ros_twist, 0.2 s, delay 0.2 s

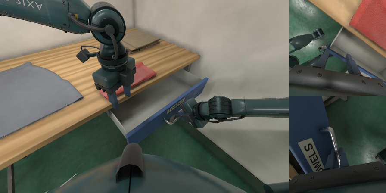R 416 -199 715, 46 30 -84, -69 -48 -55, 12. L 370 44 908, -1 1 -100, 82 -57 -1, 50. Base. Head -5 46. Camera 111 -6 1182, 69 -6 -72, -9 -100 0

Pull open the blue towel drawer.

right_twist: {linear: {x: -0.063, y: -0.043, z: 0.000}, angular: {x: -0.08, y: 0.12, z: 0.00}}
right_gripper: {position: 0.000}
left_twist: {linear: {x: 0.000, y: 0.000, z: 0.000}, angular: {x: 0.00, y: 0.00, z: 0.00}}
left_gripper: {position: 0.050}
cmd_vel: {linear: {x: 0.000, y: 0.000}, angular: {z: 0.00}}
head: {pan: 0.00, tilt: 0.00}
